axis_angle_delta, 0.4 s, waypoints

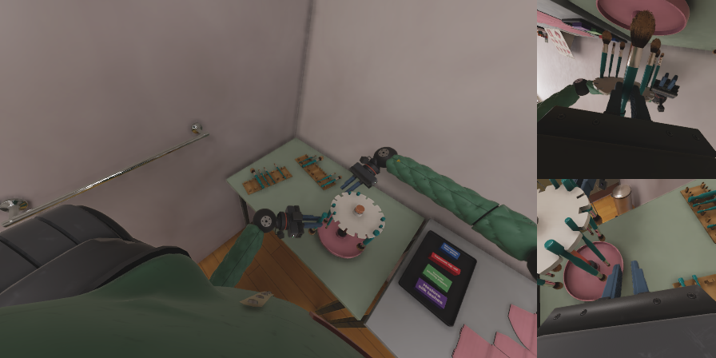R 711 -109 912, -59 52 -62, 66 75 1, 18. L 496 -27 929, 43 -89 -16, 90 43 0, 16. Base. Camera 132 27 1565, 59 25 -77, 38 -92 0

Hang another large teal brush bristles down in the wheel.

right position: 0.9 12.4 -0.9; rotation: -0.26 -0.43 0.87 24.0
left position: -2.1 -4.2 0.1; rotation: -0.68 -0.39 0.62 11.8; gripper: 1.2
base: 0.0 0.0 0.0
